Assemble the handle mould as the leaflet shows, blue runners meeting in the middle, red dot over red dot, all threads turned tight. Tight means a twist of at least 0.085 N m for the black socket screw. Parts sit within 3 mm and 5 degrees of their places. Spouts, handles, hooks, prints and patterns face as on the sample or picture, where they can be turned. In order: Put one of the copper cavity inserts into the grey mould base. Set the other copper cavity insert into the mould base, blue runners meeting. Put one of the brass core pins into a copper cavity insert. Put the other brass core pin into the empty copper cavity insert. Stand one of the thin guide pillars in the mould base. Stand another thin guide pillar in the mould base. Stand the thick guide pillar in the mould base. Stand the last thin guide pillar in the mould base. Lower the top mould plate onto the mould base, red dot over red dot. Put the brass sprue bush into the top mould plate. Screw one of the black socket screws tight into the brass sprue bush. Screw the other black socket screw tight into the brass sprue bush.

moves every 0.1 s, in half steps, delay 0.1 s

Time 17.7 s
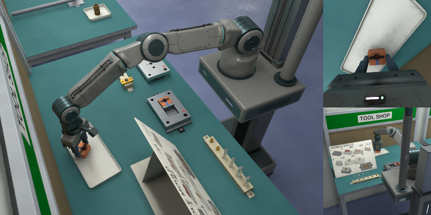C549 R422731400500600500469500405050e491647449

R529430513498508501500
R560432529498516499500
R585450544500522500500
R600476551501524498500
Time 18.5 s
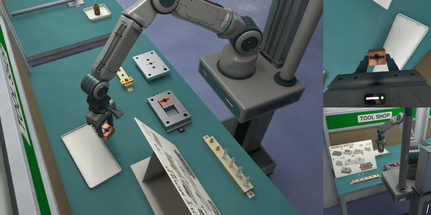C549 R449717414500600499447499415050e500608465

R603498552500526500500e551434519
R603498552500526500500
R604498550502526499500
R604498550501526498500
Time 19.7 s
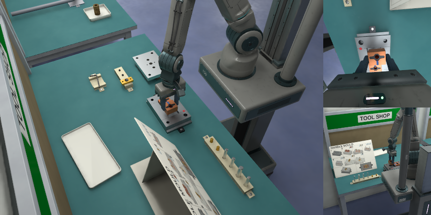C549 R509717444500600500412500453050e532577470

hold
R500498500
hold
R499504502
R498510501
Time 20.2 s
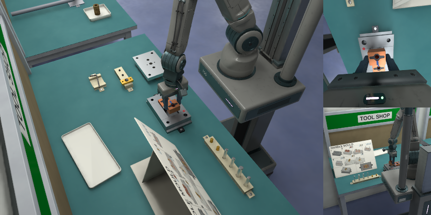C549 R510717444500600500411500455050e533577469

R498514501
R499514502
R499514504
R499512504
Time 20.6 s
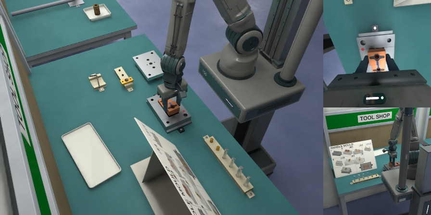C549 R510720445500600500411500454050e530579468

R499516504
R499522502
R500526500
R500526500500500500500
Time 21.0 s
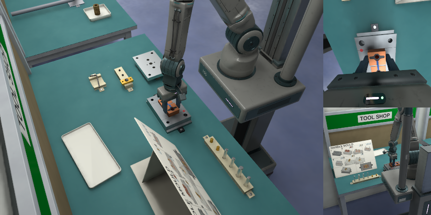C549 R509724445500600500411500454050e527581465

R500526500
R500526500
R500528500
hold
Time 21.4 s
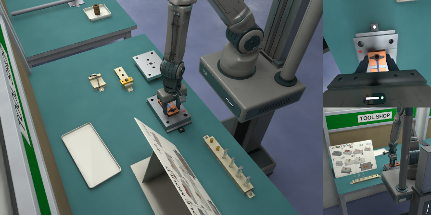C549 R509726445500600500411500454050e525583462

hold
R500514500
R500504500500500500512
R500500500
hold
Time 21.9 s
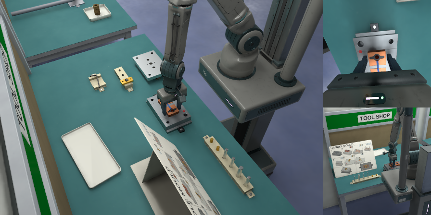C549 R509726445500600500411500454062e526583463

hold
hold
hold
R500484500
R500468500
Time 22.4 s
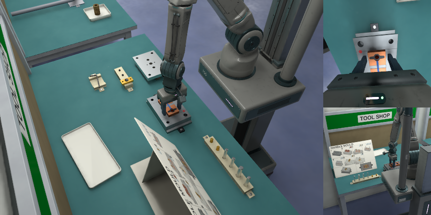C549 R509726445500600500411500454062e526583463

R501462502
R501468502
R500480500
hold
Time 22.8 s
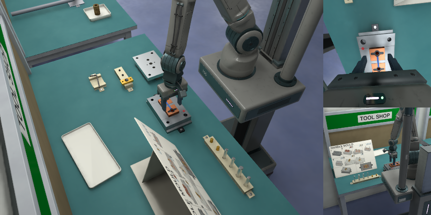C549 R510719445500600500411500454062e530579468

hold
hold
B497500500
B488500500
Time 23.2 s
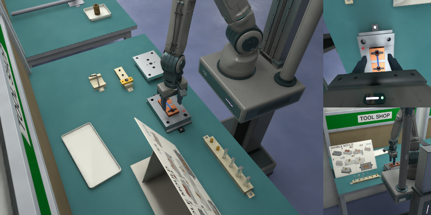C549 R510719445500600500411500454062e531578469

B476500500
B463500500
B452500500
B443500501
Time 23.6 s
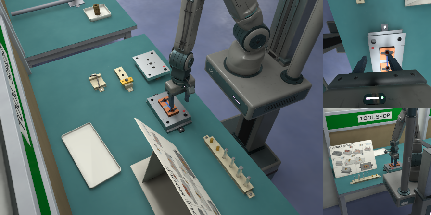C549 R520719450500600500411500454062e539578472

B437500501
B433500501
B433500501
R500500500 B435500500
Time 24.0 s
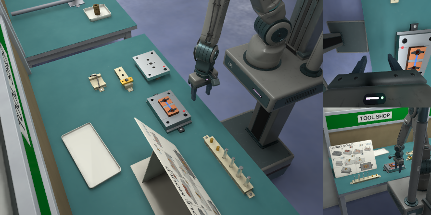C549 R544719460500600500411500454062e562578483

B439500500
B446500500
B455500500
B467500500
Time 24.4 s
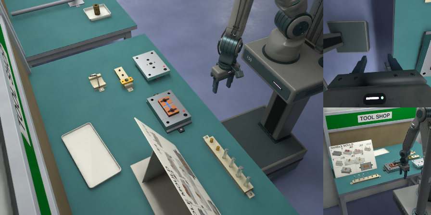C549 R567719470500600500411500454062e586578493

B479500500
hold
hold
hold
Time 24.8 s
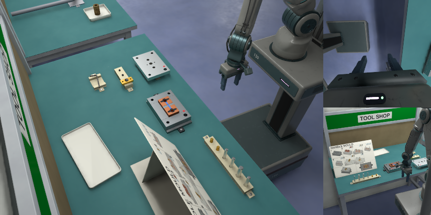C549 R573719473500600500411500454062e595578497

hold
hold
hold
R499500496500502500466
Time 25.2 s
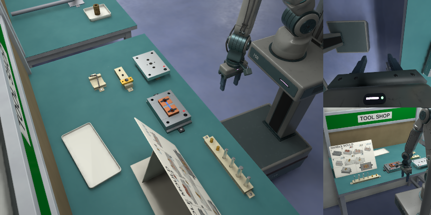C549 R573719473500600500411500454062e594578497

R492502477500516500500
R480502454500534500500
R470504426500552500500
R463506407500564500500
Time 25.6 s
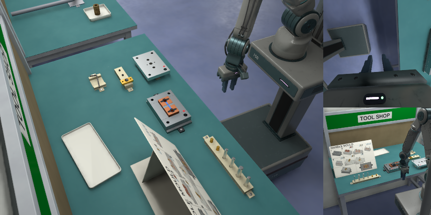C549 R570719466500600500405500469028e594579493

R461506400500570500500
R460506398498572499500
R461506400498572499500
R461506400500572500500
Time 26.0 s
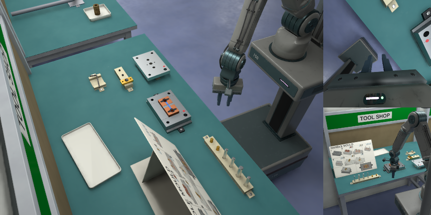C549 R562720446500600500402500519028e592584480

R460506398500572500500
R460506398500572500500
R461506400498572499500
R464506405498568499500
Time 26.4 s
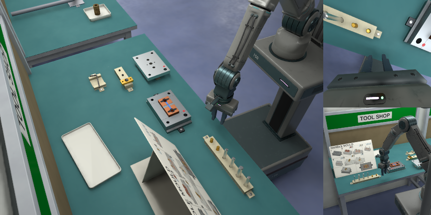C549 R554722425500600501424500565028e591593465

R470504422500556500500
R476504442500542500500
R487502469499524502500
hold
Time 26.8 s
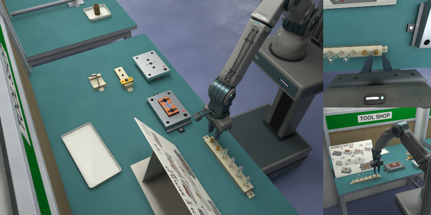C549 R548723410500600500453500588028e592601454

hold
hold
hold
hold
R498514501
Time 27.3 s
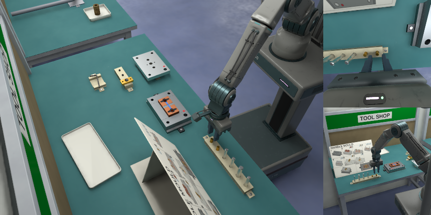C549 R548723410500600500454500589028e592602453

R496530501
R496538499
R499534498
R502520501
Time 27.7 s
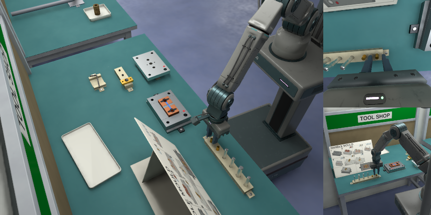C549 R547728409500600500454500589028e591605452

hold
hold
R500500500500500500472
hold
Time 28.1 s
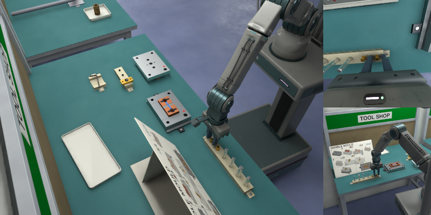C549 R547730410500600500454500589025e590607451

hold
hold
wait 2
R499478502
R494454505
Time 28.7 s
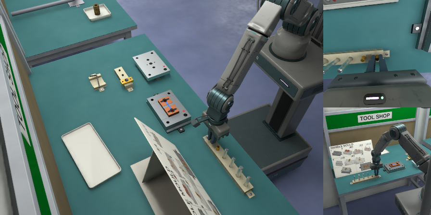C549 R547730410500600500454500589010e590607451

R478436523
R461438545
R443456564
R434478574
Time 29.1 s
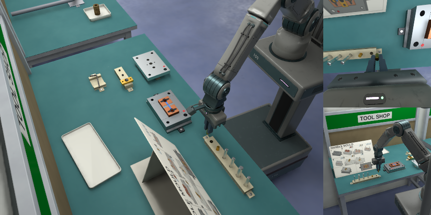C549 R542718415500600500454500589010e591600457

R430494577
R429498576
R429500577
R428500578
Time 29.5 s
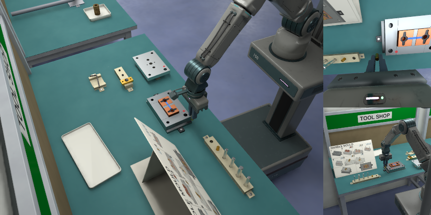C549 R527716431500600500454500589010e584599466

R430500579
R431500577
R431500577
R434500574
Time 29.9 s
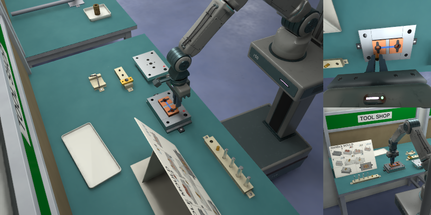C549 R513717447500600500454500589010e576602475

R446500561
R460500542
R479500521
hold
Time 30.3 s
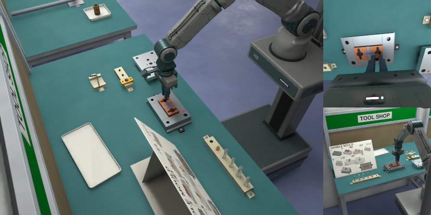C549 R503717459500600500454500589010e570605481

R500498500
hold
hold
hold
R501506498
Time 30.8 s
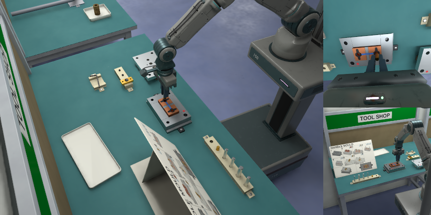C549 R502716459500600500454500589010e569605482

R501512498498500499500
R501520498
R500524500
R500528500
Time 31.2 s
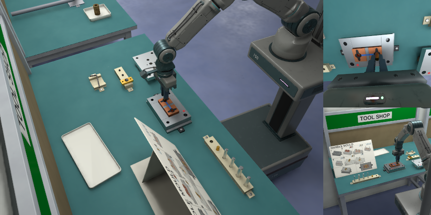C549 R502719459500600499454501589010e568607482

R500530500
R500532500
R500532500
R502528501
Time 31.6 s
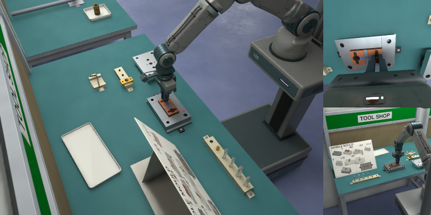C549 R502723459500600499454501589010e567609481

hold
hold
R502514501
R502504501501500498516
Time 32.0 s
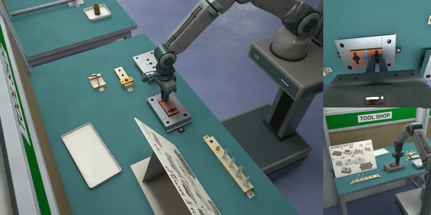C549 R502723459499600499454500589010e567609481

R502502501
R500500500
hold
hold
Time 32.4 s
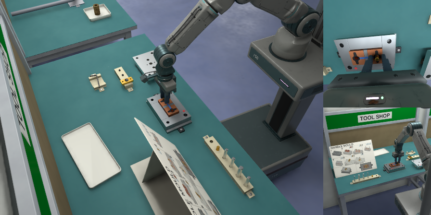C549 R502723459500600500454500589026e567609481

hold
R506478494
R518460481
R539460453
R561480429
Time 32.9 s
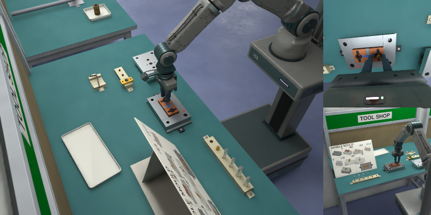C549 R504719457500600499454501589026e569606481

R572494413
R575498412
R574500414
R574502414
